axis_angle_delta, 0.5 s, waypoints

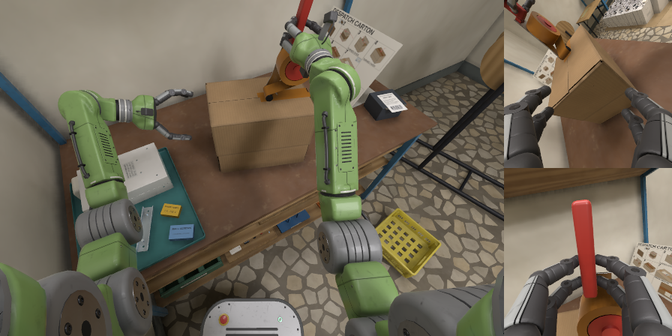R 743 -119 453, 99 17 -1, 17 -96 -24, 16, tips 18 -16 147, 18 16 146, -18 18 146, -18 -14 145. L 636 199 256, 35 -83 -43, -69 8 -72, 110, tips 18 63 147, 18 -63 147, -18 -63 147, -18 63 147. Base. Head 0 55. Camera 106 1 743, 57 0 -82, 0 -100 0

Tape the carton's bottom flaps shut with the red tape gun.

right position: 0.0 0.0 -0.1; rotation: -0.99 0.11 0.00 0.7; gripper: 0.1; thumb: 0.0 2.5 -1.2; index: 0.4 -3.1 -1.6; middle: 0.4 -3.4 -1.9; ring: 0.4 3.0 -1.6
left position: -3.5 -0.2 -3.0; rotation: 0.03 -0.94 -0.33 31.4; gripper: 12.4; thumb: 0.0 0.6 0.0; index: 0.0 -0.6 0.0; middle: 0.0 -0.6 0.0; ring: 0.0 0.6 0.0
